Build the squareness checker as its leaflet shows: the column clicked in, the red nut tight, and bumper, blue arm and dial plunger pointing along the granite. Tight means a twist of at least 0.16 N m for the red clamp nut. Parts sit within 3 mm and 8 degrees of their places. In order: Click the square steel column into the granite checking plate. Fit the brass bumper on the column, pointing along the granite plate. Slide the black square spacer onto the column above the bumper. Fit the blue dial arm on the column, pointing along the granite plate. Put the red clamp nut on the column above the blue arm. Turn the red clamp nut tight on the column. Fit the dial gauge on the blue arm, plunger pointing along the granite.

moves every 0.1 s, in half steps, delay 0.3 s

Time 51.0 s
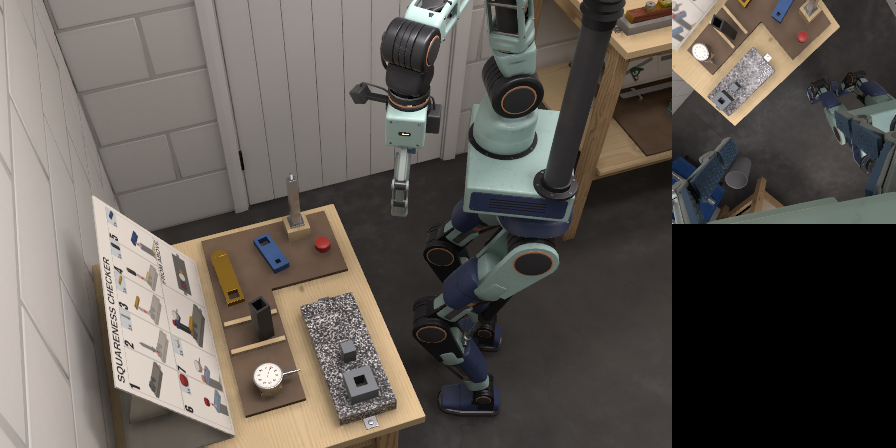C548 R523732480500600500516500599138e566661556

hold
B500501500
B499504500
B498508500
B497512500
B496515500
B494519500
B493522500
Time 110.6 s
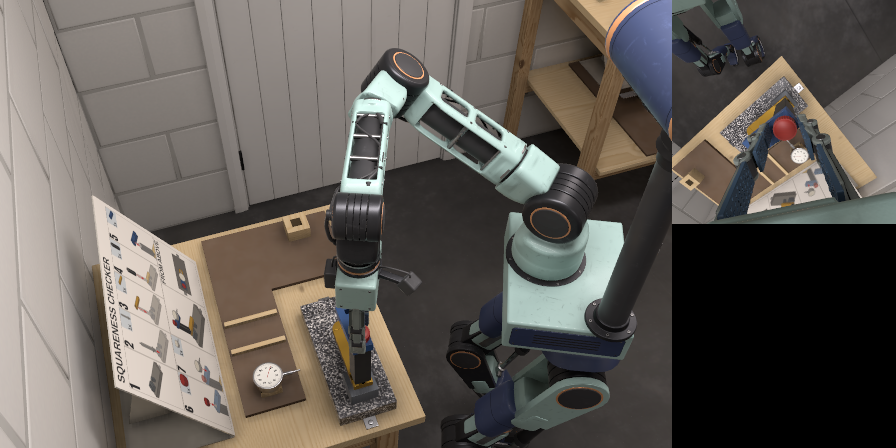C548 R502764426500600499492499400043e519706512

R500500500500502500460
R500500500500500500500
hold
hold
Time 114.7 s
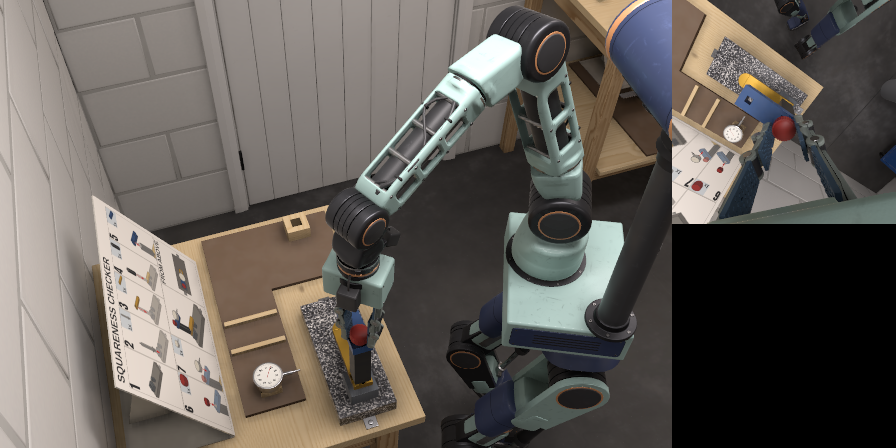C548 R502765426501600500593499462032e564663481

hold
R501500501500498500511
hold
hold
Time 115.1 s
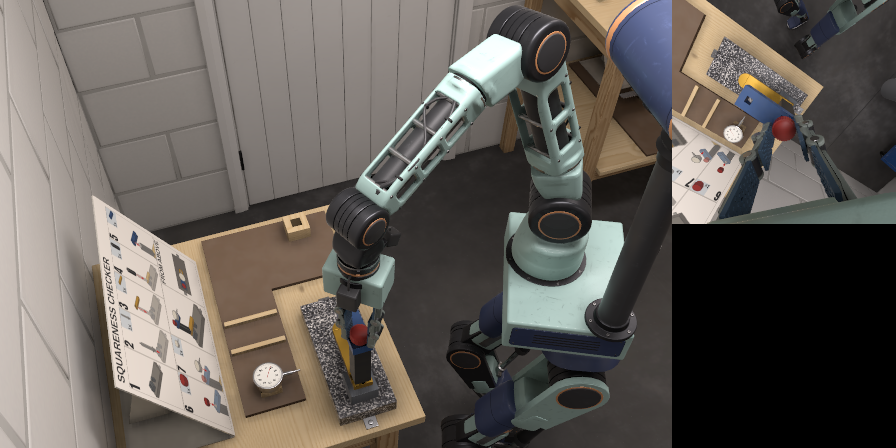C548 R502765426500600500592500462032e564663481

hold
R499500499
hold
R497500500501482499500
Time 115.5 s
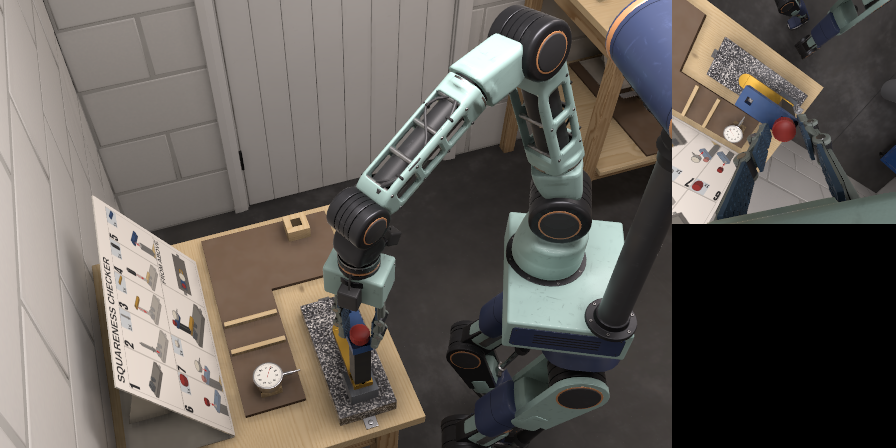C548 R503765426500600500593499462043e564663481

R499500501501440499500
R500500500501406499500
R501500499500392500500e486506517
R500500500500390500500
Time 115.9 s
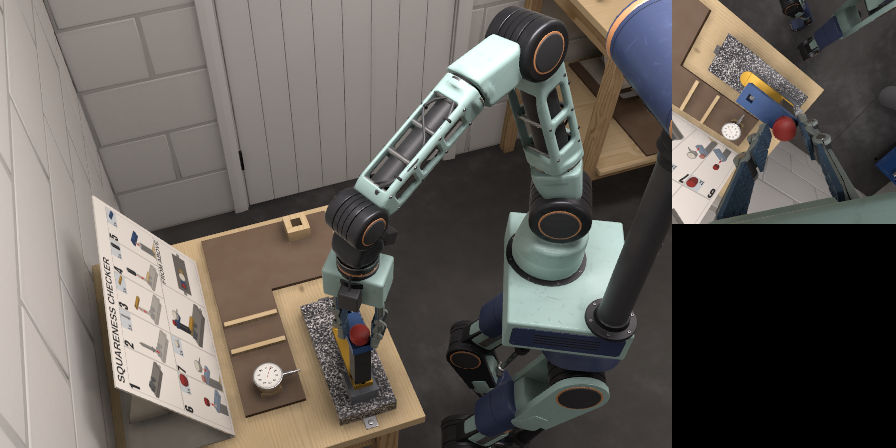C548 R502765426501600500596499473043e563663481

R499500501501388499500
R500500500501388499500e477510525
R500500500499392499500
R501500501499390499500
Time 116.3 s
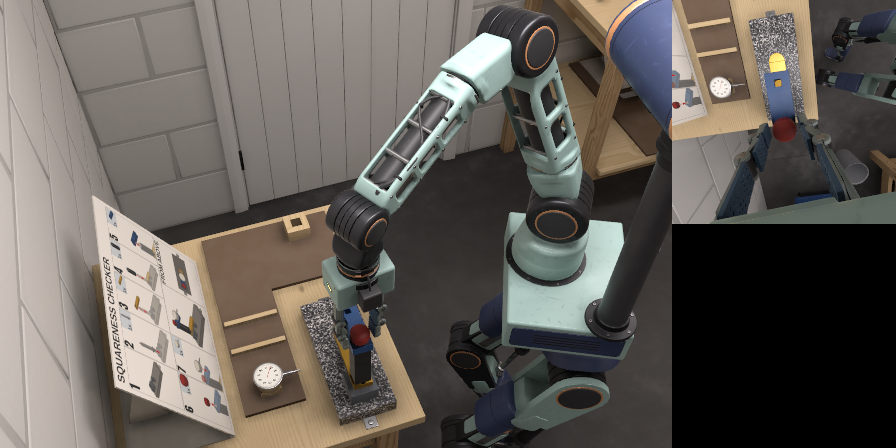C548 R502765426500600501586499552043e561664484

R500500500501392499500e467516532
R499502499501390499500
R497502500500392500500e460526539
R501500501500392500500
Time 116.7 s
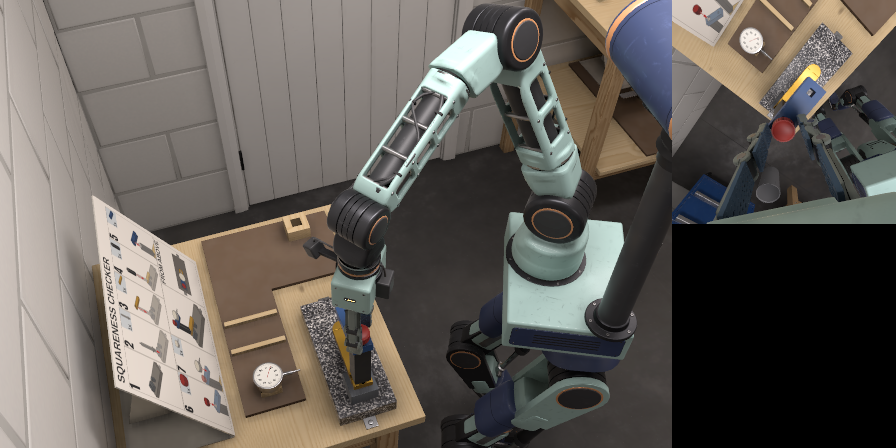C548 R502765426500600501518499598043e556666490

R500500500501392499500
R500502500501390499500e450540538
R500502500501390499500
R500502500501392499500e452548534
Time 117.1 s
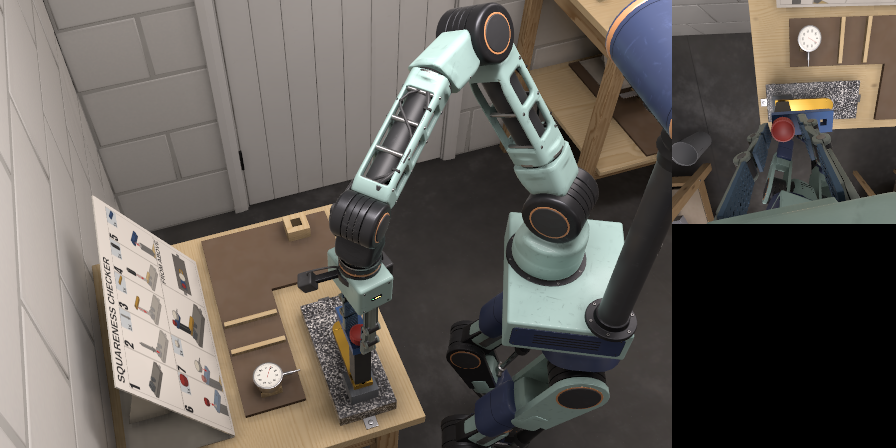C548 R502765426499600500432499573043e546673500

R501502499501390499500
R500500500501392499500
R501500499501390499500e453554521
R501502499500392497500
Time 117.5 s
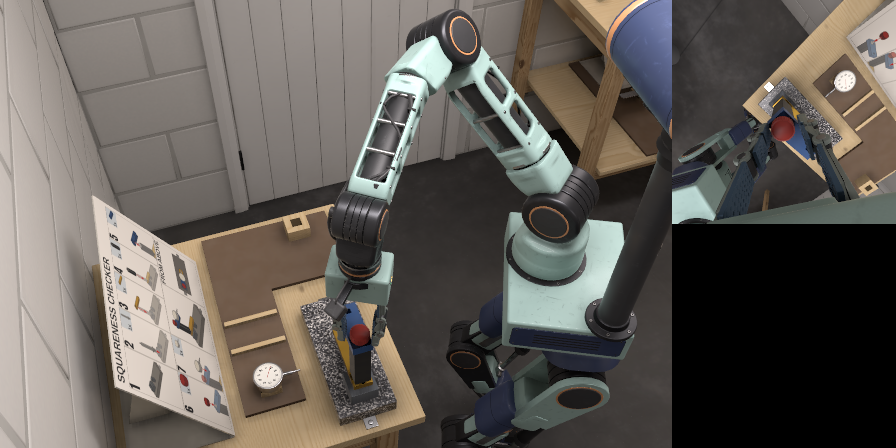C548 R502765426499600500400499499043e535684508

R499502499500390497500
R500500500500392500500e462552510
R500500500500390500500
R500502500500408500500
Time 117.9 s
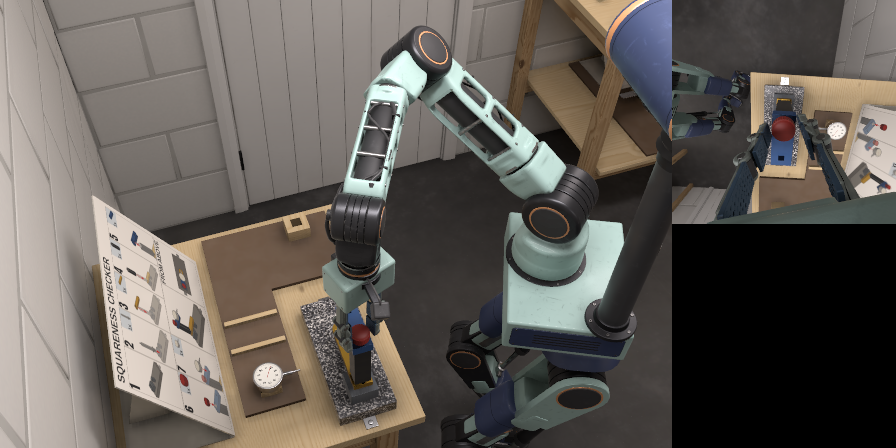C548 R502765426500600499434499425043e526695512

R500502500500450500500
hold
hold
R500500500500500500460
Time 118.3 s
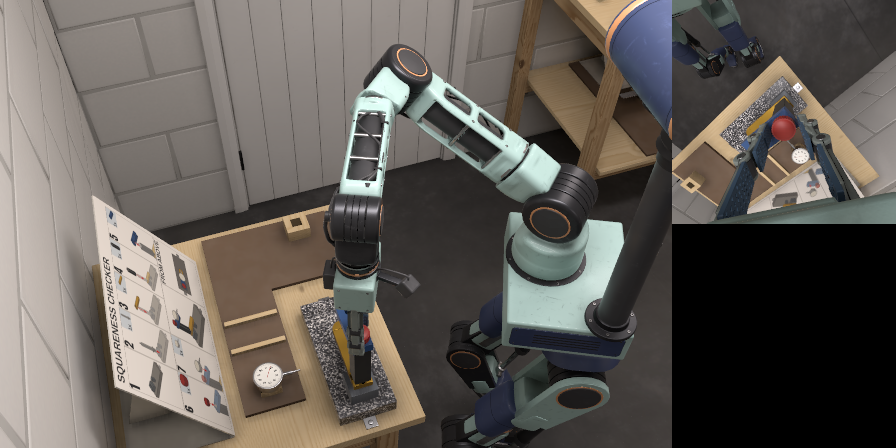C548 R502765426500600499491499400043e520704513

R500500500500500500460
R500500500500500500460
hold
R500500500
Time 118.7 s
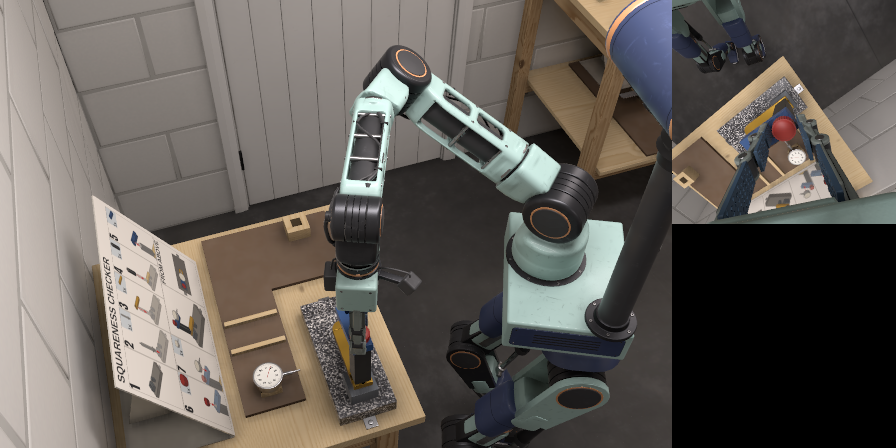C548 R502765426500600499492499400033e520704513

hold
hold
hold
hold
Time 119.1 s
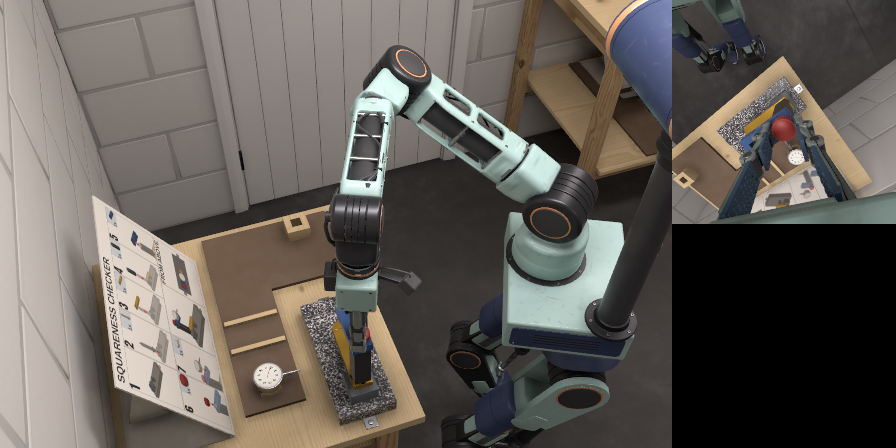C548 R502765426500600499492499400032e520704513

hold
R500500500500548500500e511482497
R500500500500594500500
R500500500500608500500e533450493
R500500500501608501500
R500498500501608501500e538450487
R500498500500610503500
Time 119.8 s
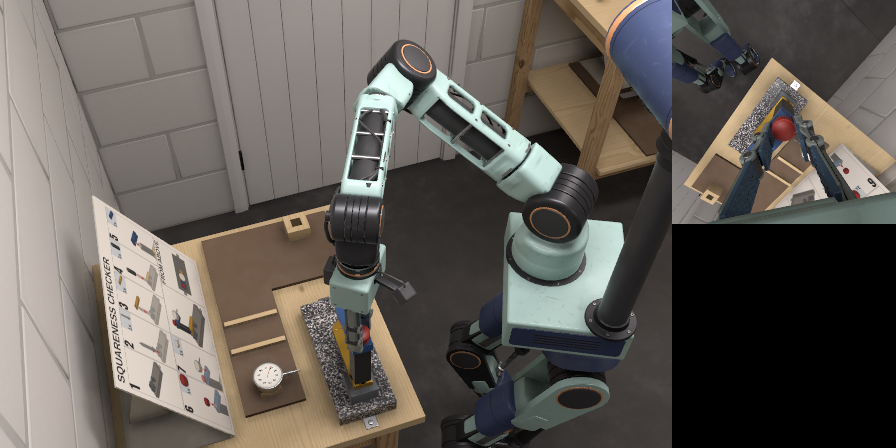C548 R502765426500600499458499409032e523699512

R499498499500610503500
R499498499501608501500e543450475
R497498500500608503500
R497498500500612503500
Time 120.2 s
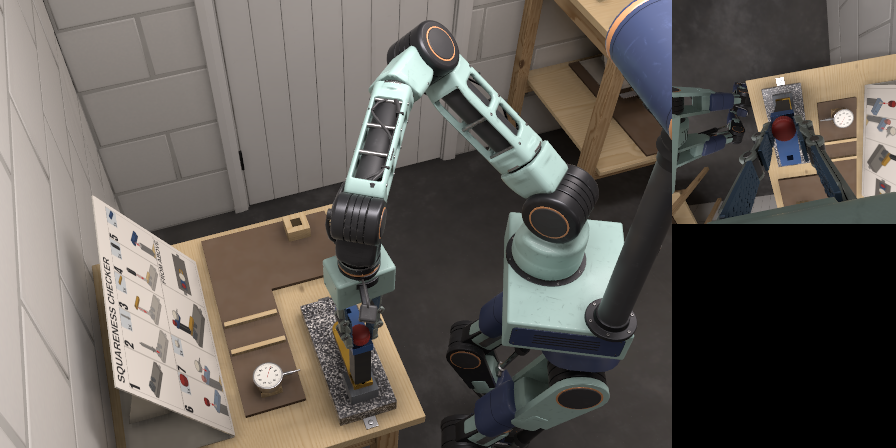C548 R502765426500600499402500480032e534685508

R497498500500610503500e547458465
R497496500500610503500
R497496500501610501500
R497496500503604503500e540470461
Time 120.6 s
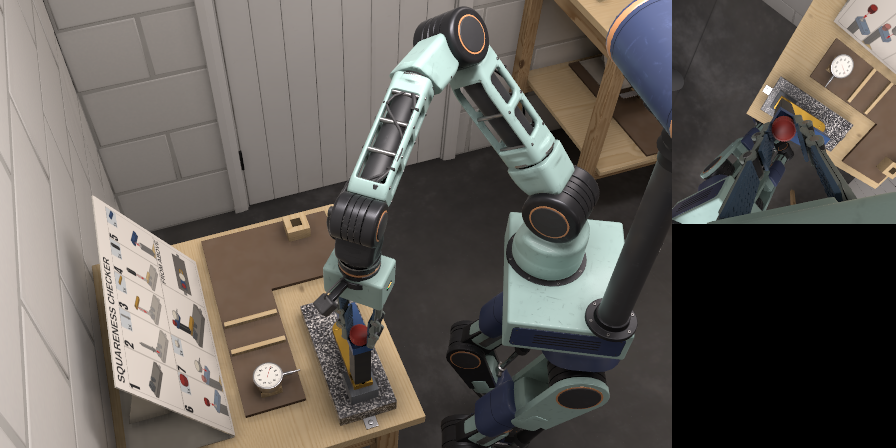C548 R503765426500600500419500559032e544675502

R496496501501578504500
R496496501503552503500
R496496501503538503500
R496496501503536503500
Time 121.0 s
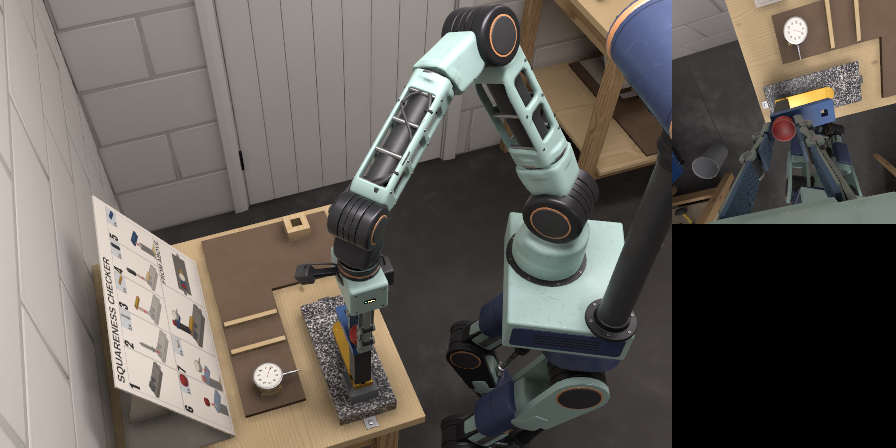C548 R503765426501600500485500599032e552669494

R496496501503536503500
R496496501503540503500
R496496501503566503500e517490480
R497496503503594503500
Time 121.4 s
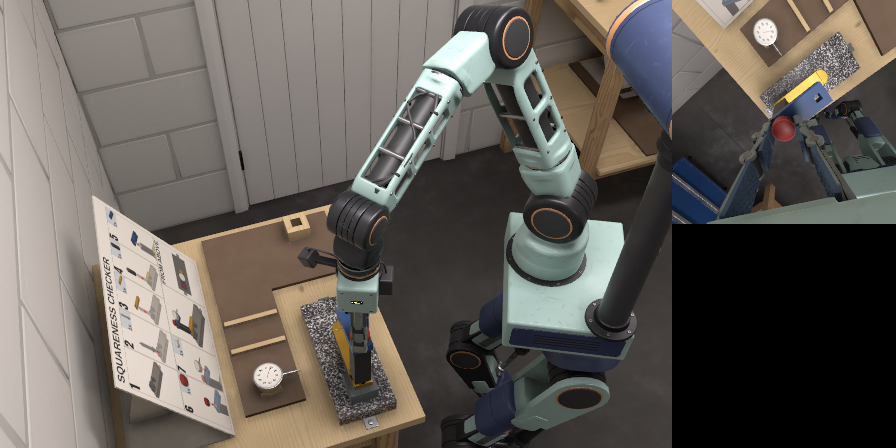C548 R503765426501600500516500599032e555667491

R497494503501608501500
R497494503503612500500
R497494503503608500500e513494479
R497494503503610500500
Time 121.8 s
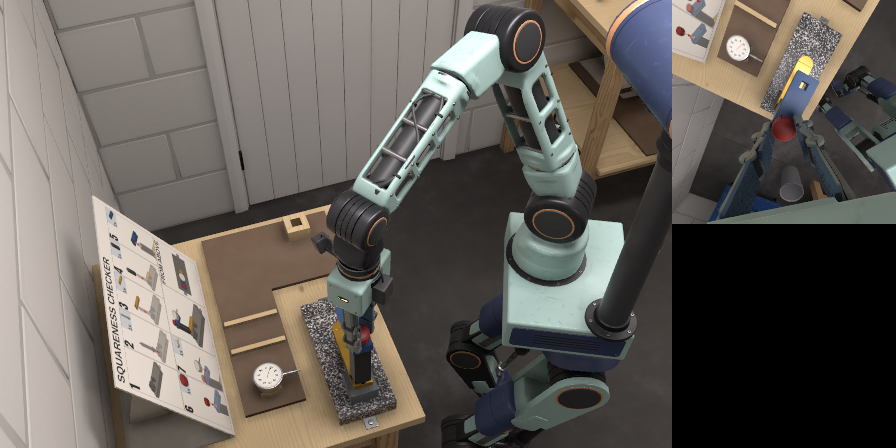C548 R503765426501600500558500581032e558666488

R497494503503608500500
R500494503503602500500
R500494503503564500500
hold
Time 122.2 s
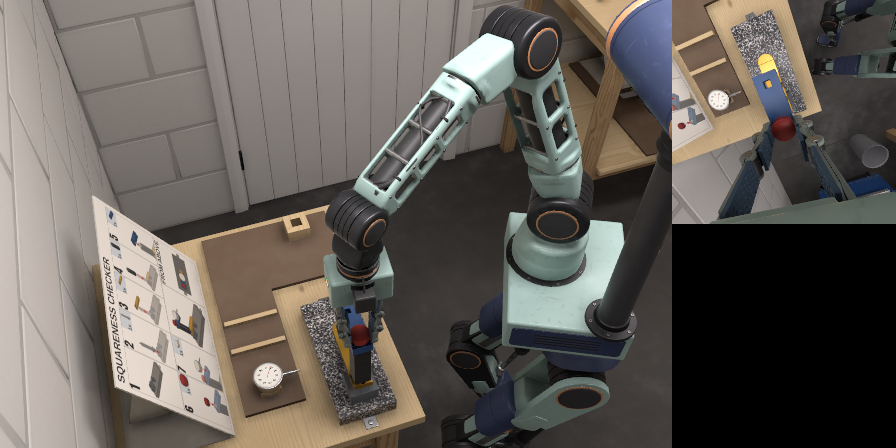C548 R502766426501600499600499500032e563663481

hold
hold
R501500501500500500500
hold
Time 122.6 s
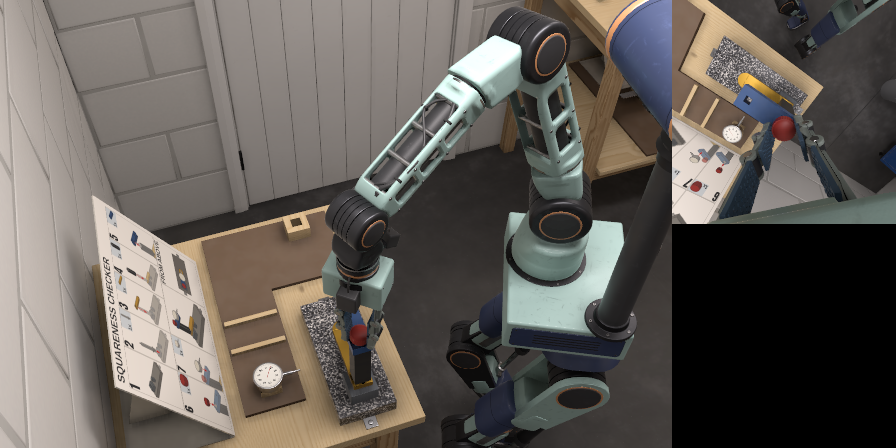C548 R502766426501600500593499462032e564663480

hold
hold
R501500501500500500511
hold
R500500500
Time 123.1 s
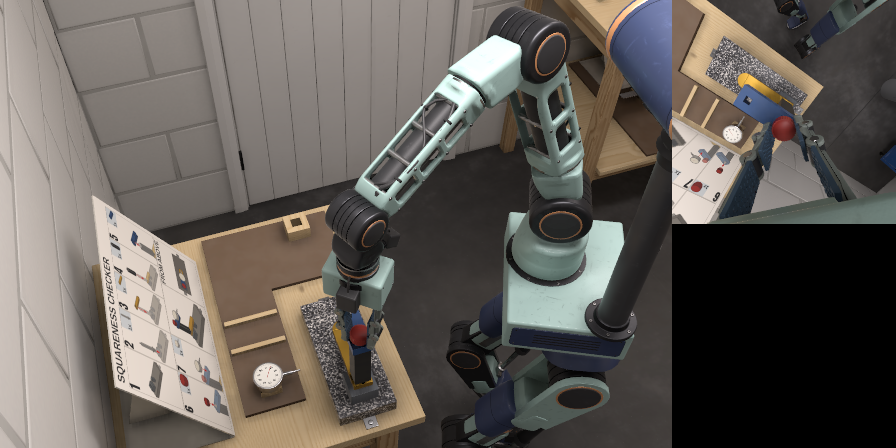C548 R502766426501600500592499462032e564663480

hold
R500498500501482499500
R500496500501438499500
R499496501500404500500
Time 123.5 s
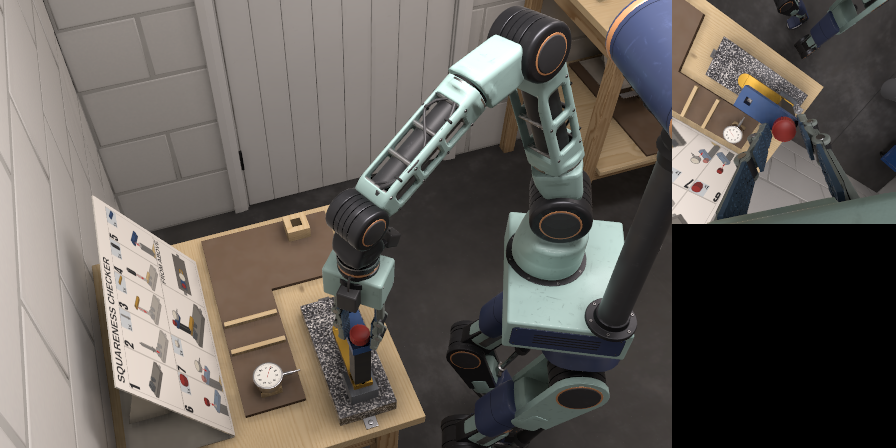C548 R502766426501600499592499462043e564663480

R499498501500392500500
R500500500500390500500e484506518
R500500500501390499500
R500500503501390499500
